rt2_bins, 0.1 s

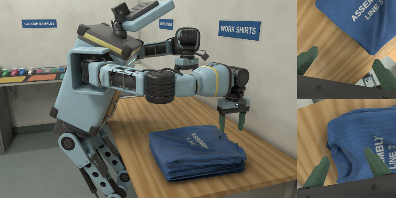R 605 -271 167, 1 1 -100, -93 -38 -1, 70. L 422 -96 291, -2 -6 -100, -63 -78 6, 110. Base. Camera 416 -1240 588, -13 94 -30, 99 14 -1

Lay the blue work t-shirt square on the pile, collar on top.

0 128 128 128 128 128 128 92 126 125 130 132 127 126 0 128 128 128
